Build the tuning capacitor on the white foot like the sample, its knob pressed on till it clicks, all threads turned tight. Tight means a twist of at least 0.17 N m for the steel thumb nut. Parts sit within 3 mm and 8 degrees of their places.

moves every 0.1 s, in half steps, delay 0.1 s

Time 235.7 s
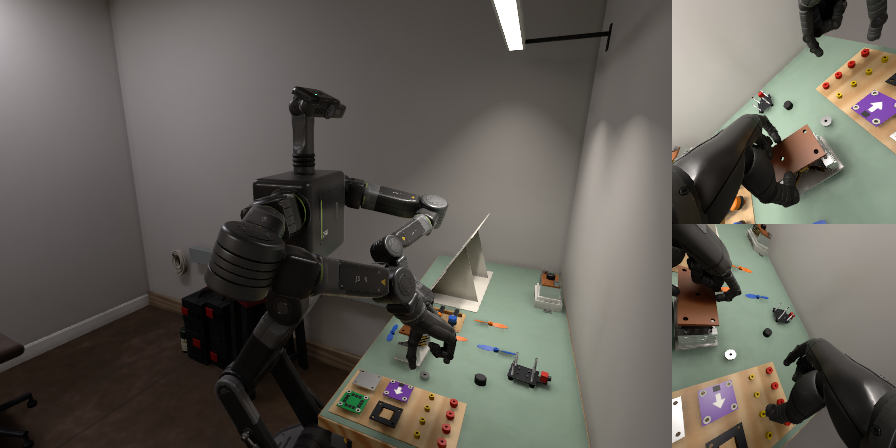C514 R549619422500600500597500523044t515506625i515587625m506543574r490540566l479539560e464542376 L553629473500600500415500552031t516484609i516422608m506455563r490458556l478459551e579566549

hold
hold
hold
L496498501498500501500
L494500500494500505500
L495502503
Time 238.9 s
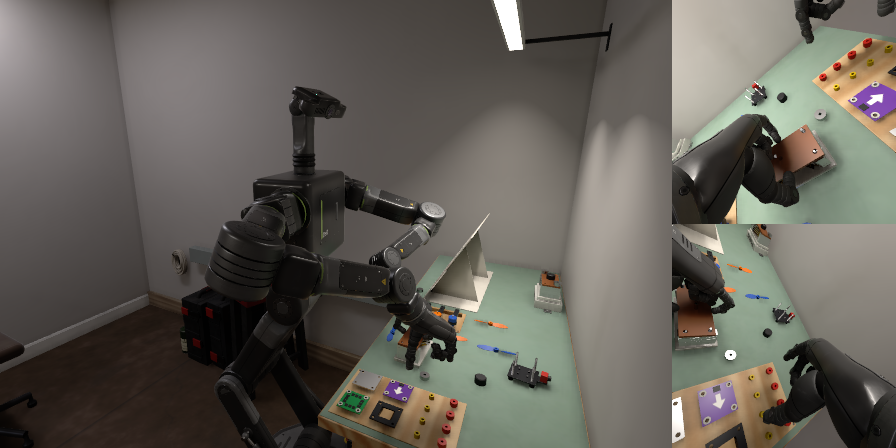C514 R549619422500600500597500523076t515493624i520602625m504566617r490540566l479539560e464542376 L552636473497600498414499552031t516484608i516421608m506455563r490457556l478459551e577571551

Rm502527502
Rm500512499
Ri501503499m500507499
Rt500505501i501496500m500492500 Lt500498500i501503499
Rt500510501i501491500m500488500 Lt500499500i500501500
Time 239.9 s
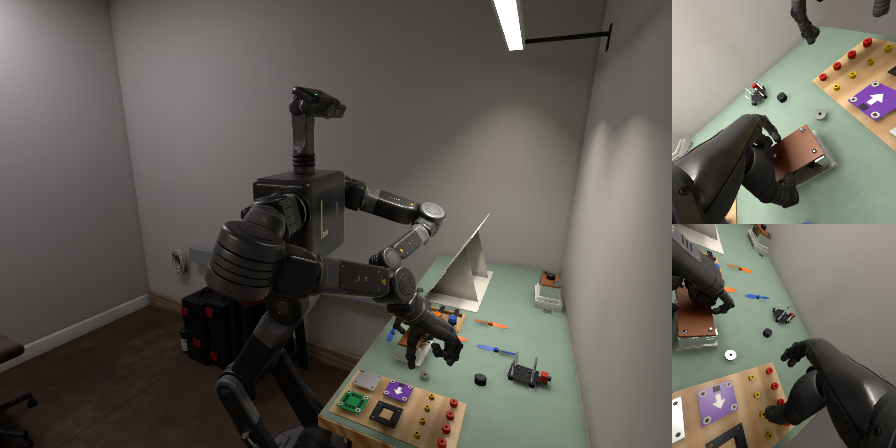C514 R549619422500600500597500523065t515507624i524589626m506585625r490540566l479539560e464542376 L552637473498600498414499552035t515486611i515418612m506455563r490457556l478459551e577572551

Rt500511500i500489500m500489500 Lt500501502m500500501r500500501l500500501
Rt500508500i500489500m500495500 Lt500502501m500501505r500500503l500501503
Rt500502500i500495500m500496500 Lm500500506r500501503
Rt500502500i500495500 Lm500500506r500502507l501502506
Ri500498500m500497500l500500499 Lt500501500m500500506l501500504
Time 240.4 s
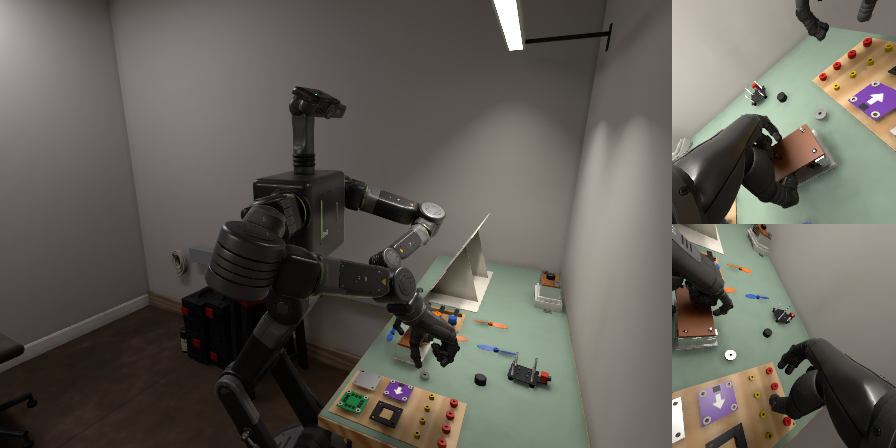C514 R549619422500600500597500523039t515520624i524574625m506573625r490540566l479539560e464542376 L552637473498600498414499552038t515489614i515417615m506456568r490458559l478460554e577572551

Rt500505499i500497499m500497499r500500497l500500497 Lr500500504
Rt500501500i500499500m500499500r499500500l500500499 Lr500500502l500500502
R504496509500506500500m500501500r500500501l500500501 L499484502m500500501r500500502l500501502e504484495
R512496524500518500500 L498460501m500500501
R521504550500534500500 L508442517498514501500
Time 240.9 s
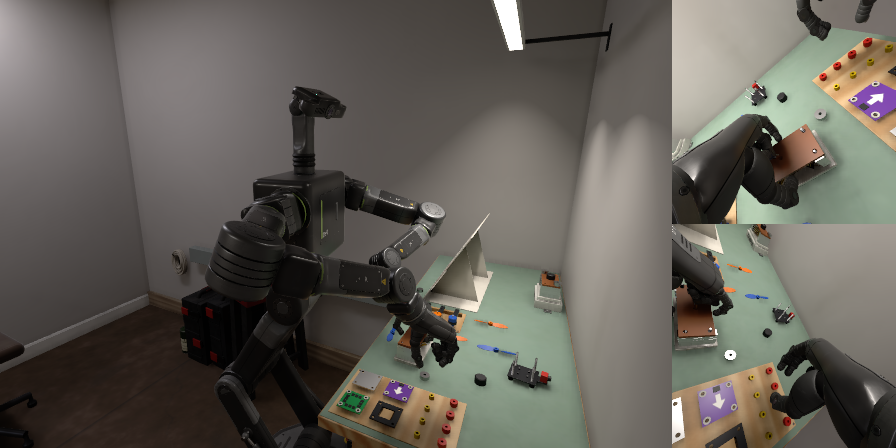C514 R549618423500600500598500520035t515522624i524572625m506571625r490540566l479539559e466542376 L552635473498600498414499552038t515489614i515417615m506456574r490460565l478461559e578569550

R527520579499548502500 L527438543493538504500
R525536593500544500500e612554522 L545446575492562506500e517420665
R517550592e597562526 L552458601494580507500e496406693
R505556574501504498500e566556523 L549470610496586505500e472402681
R498550549501488498500e537536515 L538476599498576501500
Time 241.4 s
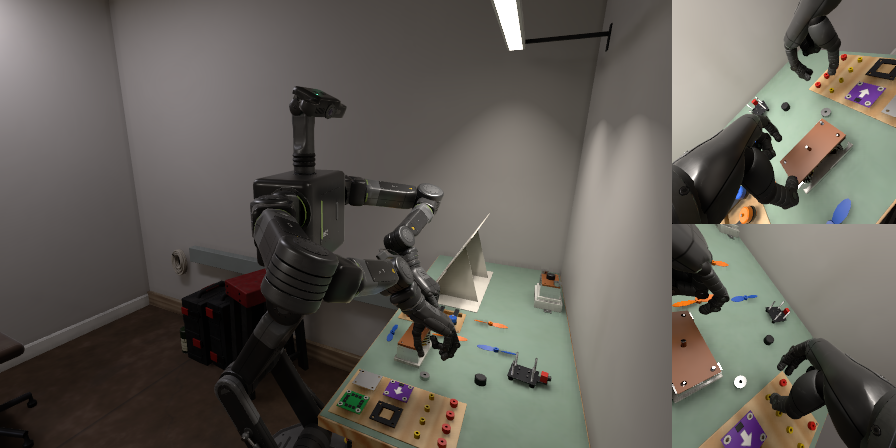C514 R555628442499600500600501494035t515522624i524572625m506572625r490540566l479539560e488553381 L561623490492600497448499586038t515489614i515417615m506456574r490459566l478461559e579551584

R494540527501482498500e516524509 L527480581498562499500
R492532514500478500500e505512504 L519486570500552500500e469416556
R492530512500478500500e503510503 L520488568501548498500e472406533
R495526509500482500500e501508502 L520490568501544496500e472426533
R498518508500488500500 L518490568500540494500e469470543
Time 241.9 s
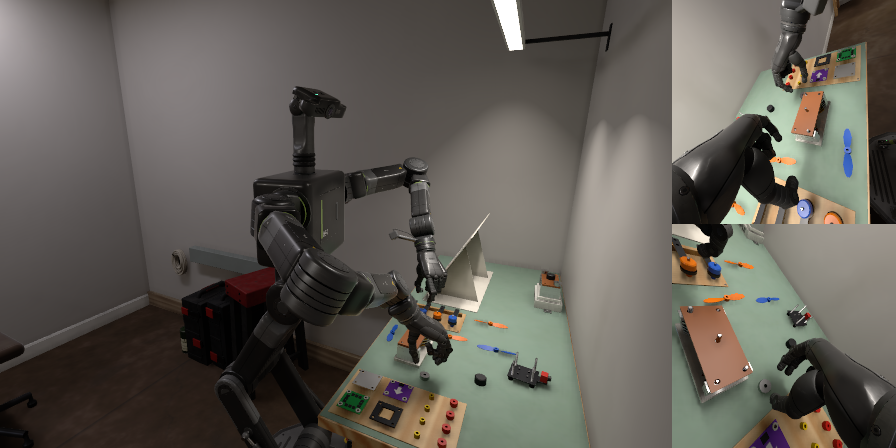C514 R553635446500600500600500508035t515522624i524572625m506572625r490540566l479539560e490557382 L566620507492600499487500599038t515489614i515417615m506456574r490459566l478461559e571531599

R498514506500490500500 L514490567501538496500e465518565
R498512506501492498500 L510490567501538496500e460546574
R497510503501494498500 L507490575501540496500e452560580
R498504501500496500500 L508486602498550493500e433562589
L507482625498554493500e420546589
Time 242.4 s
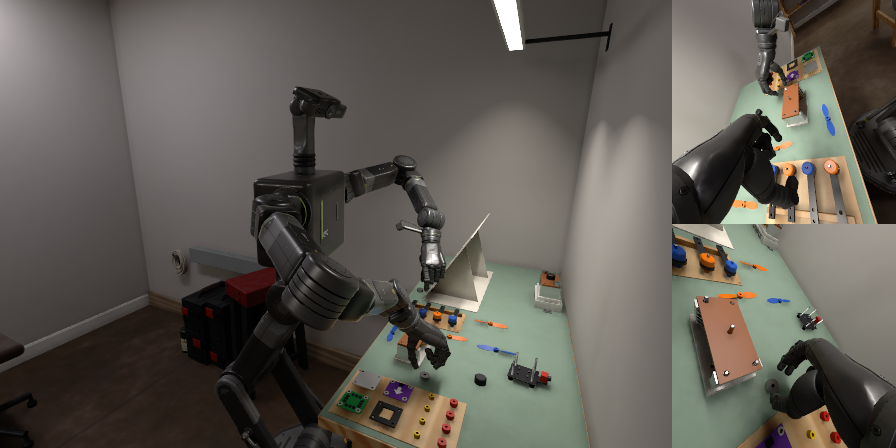C514 R553639448500600500599500515035t515522624i524572625m506572625r490540566l479539560e490558382 L570618523496600501518500598038t515489614i515417615m506456574r490459566l478461559e560540617

R498498499 L502480628498550493500
L496484607499536496500
L492488577501522498500
L494490548502512501500
L497494524
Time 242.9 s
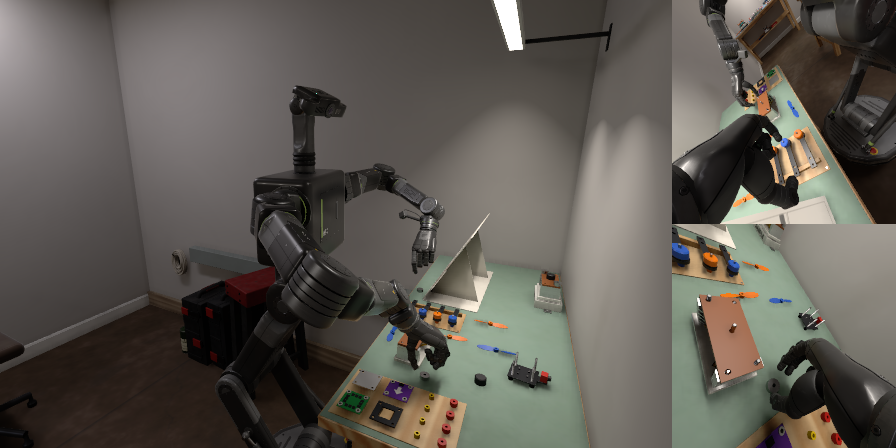C514 R553639448500600500599500516035t515522624i524572625m506572625r490540566l479539560e490558382 L570614549500600499547500588038t515489614i515417615m506456574r490459566l478461559e545545631

hold
hold
hold
hold
hold
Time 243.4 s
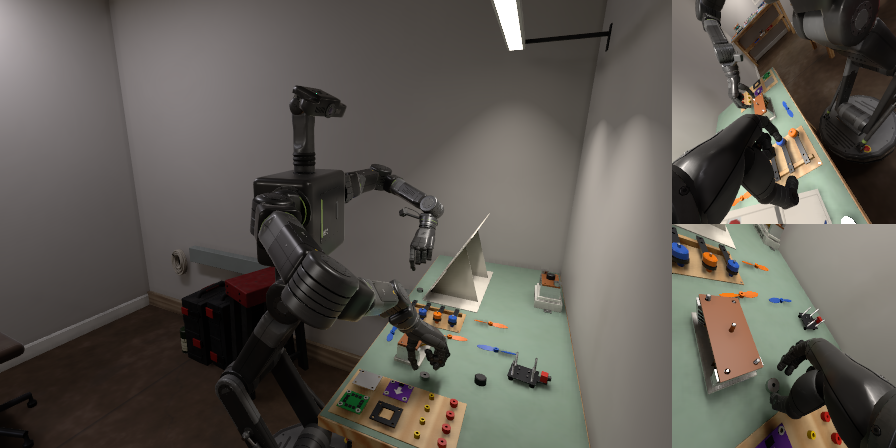C514 R553639448500600500599500516035t515522624i524572625m506572625r490540566l479539560e490558382 L570614550500600500548500588038t515489614i515417615m506456574r490459566l478461559e544545631

R499500498 L499498496
hold
hold
R499498498
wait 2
R500508500
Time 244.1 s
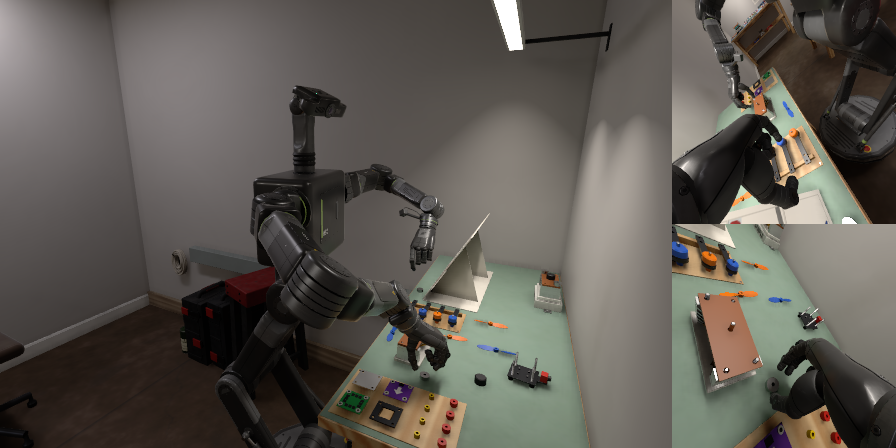C514 R553639447500600500599500516035t515522624i524572625m506572625r490540566l479539560e490557382 L570614550500600500548500588038t515489614i515417615m506456574r490459566l478461559e545545631

R501520498
R501530498
R499530498
R498524499
R498516499
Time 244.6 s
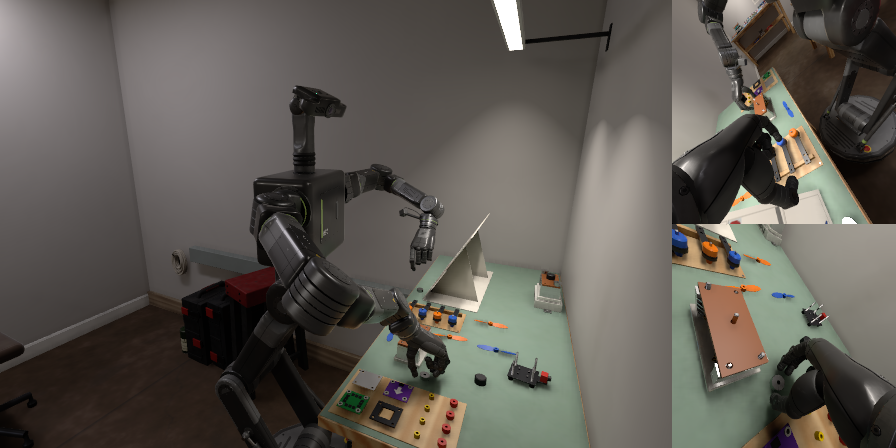C514 R553645447499600500599500516035t515522624i524572625m506572625r490540566l479539560e491561383 L570614550500600500548500588038t515489614i515417615m506456574r490459566l478461559e545545631

R500508500
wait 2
Rt500501500i500499500m500499500
Rt500505500i500495500m500495500
hold
Rt500505500i500495500m500495500
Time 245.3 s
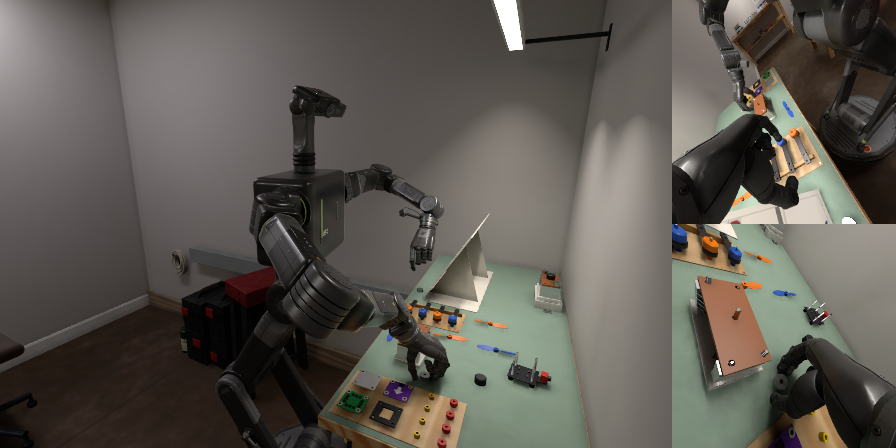C514 R553646447500600500599500516030t515524624i524569626m506569625r490540566l479539560e491562383 L570614550500600500548500588038t515489614i515417615m506456574r490459566l478461559e545545631

Rt500504500i500495500m500495500
Rt500504500i500495500m500495500
Rt500505500i500494500m500495500
Rt500502500i500494500m500495500
Rt500503499i500498499m500499499
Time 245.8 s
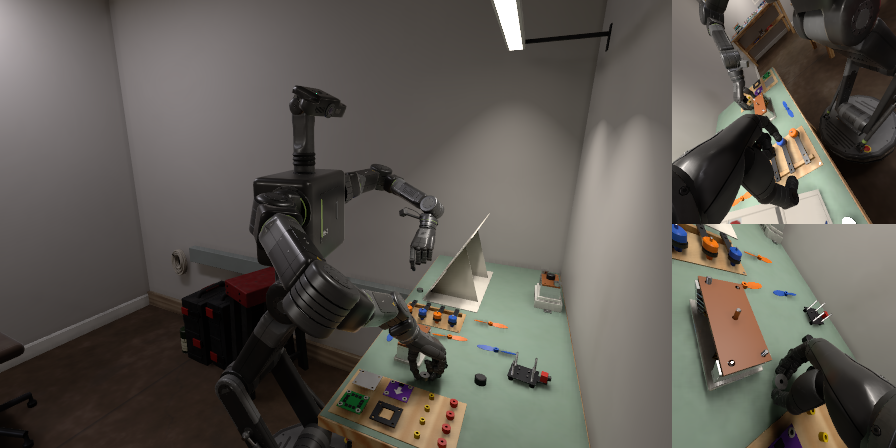C514 R553646447500600500599500516019t515528625i524562626m506563626r490540566l479539560e491562383 L570614550500600500548500588038t515489614i515417615m506456574r490459566l478461559e545545631

Rt501508497i499498498m500498498r500500498l500500498
Rt501511497i499498498m500498498r500500497l501500497
R498496499i499496499m500496499
R498492499r500500497l501501497
R501480498501498498500r500500497
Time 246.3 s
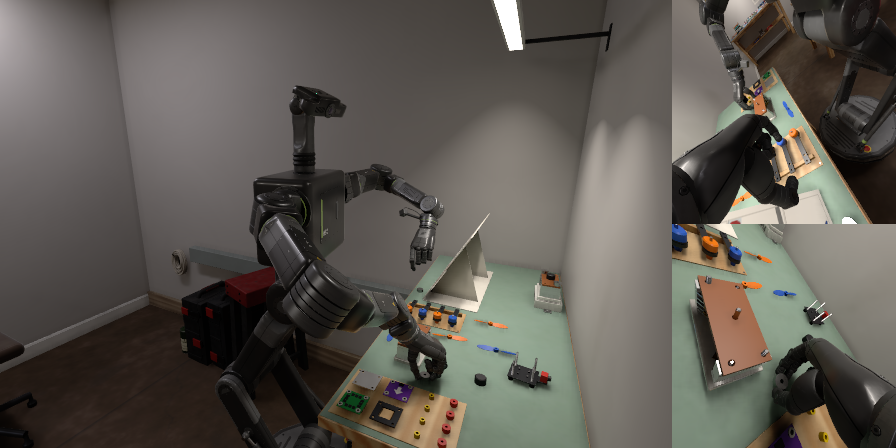C514 R553646447500600500599500516018t515530624i524562625m506563625r491540564l479539557e491562383 L570614550500600500548500588038t515489614i515417615m506456574r490459566l478461559e545545631

R503466497501496498500l500500498
R517444492500480500500r499500497l500500498
R533426487499460502500e514408496
R536424490500452500500r500500497l500501498e519396499
R523440498501460498500t500507499r500501498l500501498e519412508
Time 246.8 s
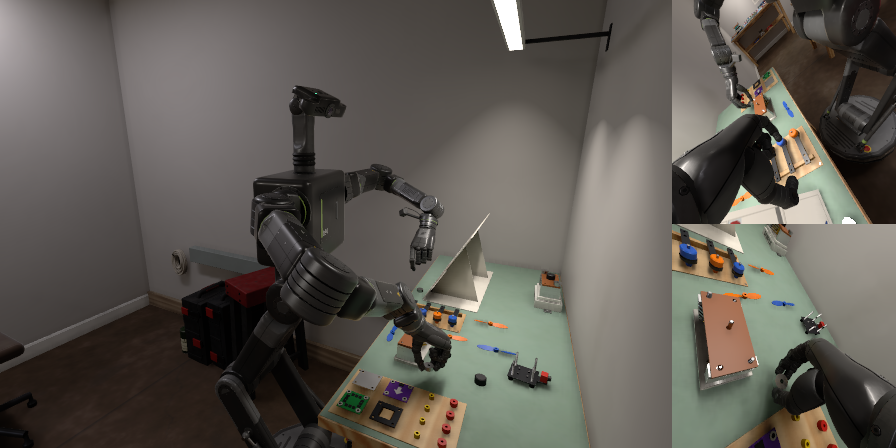C514 R557635445500600500595500532018t515530624i524562626m506563626r490540559l479540554e492548382 L570614550500600500548500588038t515489614i515417615m506456574r490459566l478461559e545545631

R509458505500468500500r500501498e514432508 L498500499
R504464507500470500500t500506499i500497499m500497499r500502499
R504464507502470501500
R502464507502470501500t501506498l500500501
R502464507500472500500r499500501e531412538
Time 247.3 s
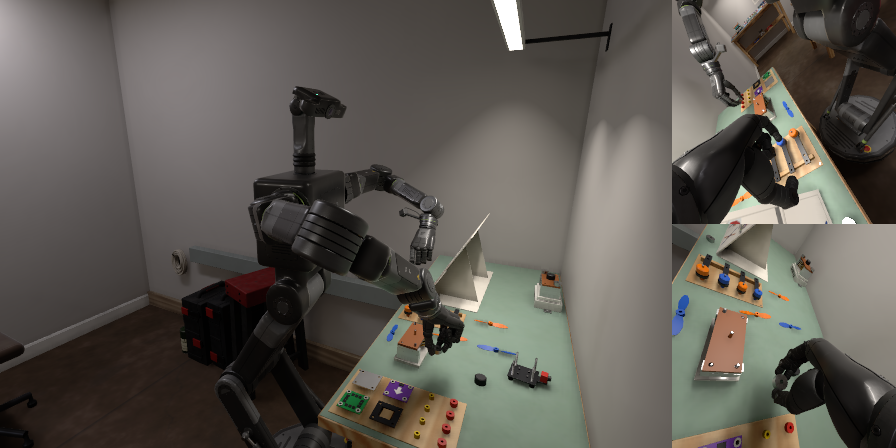C514 R560625447500600501583500556018t515529625i524562625m507562626r490542557l479541552e496531386 L570614550500600500548500588038t515489614i515417615m506456574r490459566l478461559e544546631

R502466507498472499500e527426537
R499470510498470499500e507472512
R494474515500466500500
R485478516502464501500
R483478516502462501500
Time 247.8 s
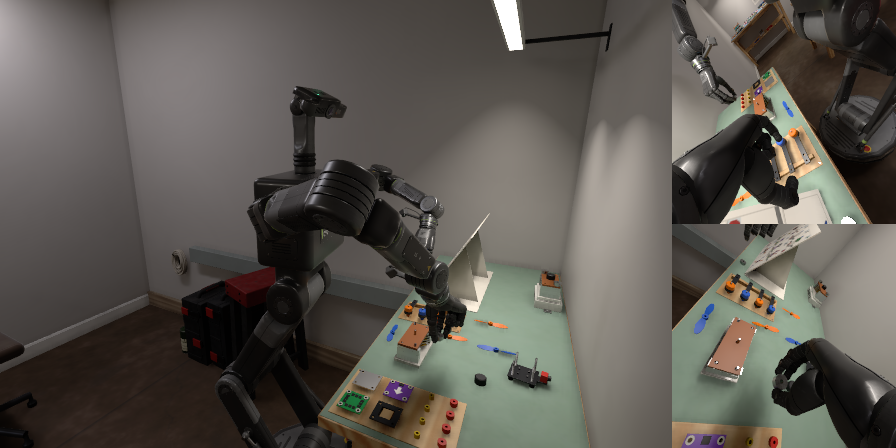C514 R560618450500600500566500575018t515529624i524562625m507562626r490542558l478541553e497527387 L570614550500600500548500588038t515489614i515417615m506456574r490459566l478461559e545546631

R485476516500462500500
R483480522500454500500
R474488532500432500500
R465502540500408500500e535552510
R462522537500394500500e552554521
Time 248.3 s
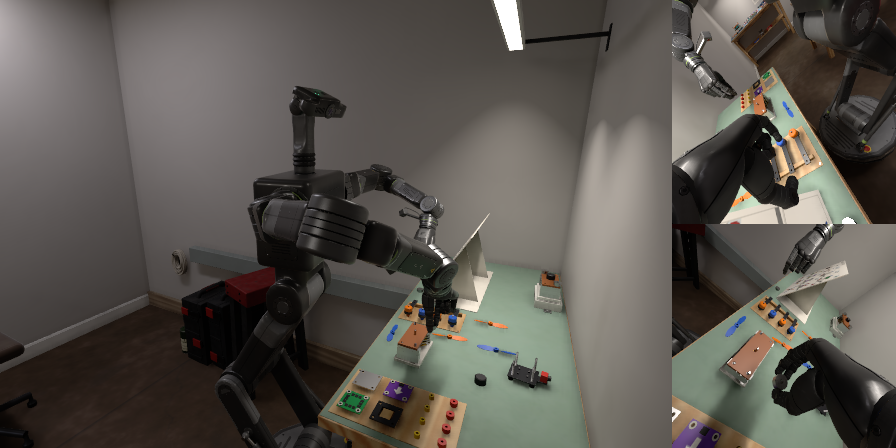C514 R556614455500600500529500596018t515529624i524562625m507562626r490542558l478541553e498538386 L570614550500600500548500588038t515489614i515417615m506456574r490459566l478461559e544546631

R469538528500398500500t501507499i499496499m499496498e565550534
R478548519502412501500t501508498r500501499e560546536
R485554510502428501500t501509498m500495498l500500499
R491548502501452498500m500496498r500501498
R494538498501472498500l500501498
